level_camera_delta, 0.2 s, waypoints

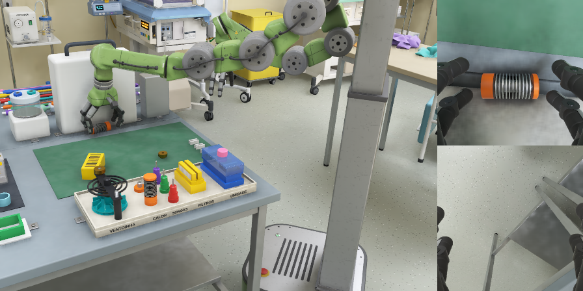R 30 583 1776, 0 100 0, -34 0 -94, 126, tips 18 -74 147, 18 74 147, -18 74 147, -18 -74 147. L -377 614 1443, -13 97 18, -80 0 -60, 82, tips 19 49 147, 18 -49 147, -18 -49 147, -18 49 147. Base. Camera 650, 1 43 90, 100 -3 0

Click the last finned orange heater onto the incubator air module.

R499501500500499500500 L498512502500501500501t500500500i500500500m500500500r500500500 B500500500
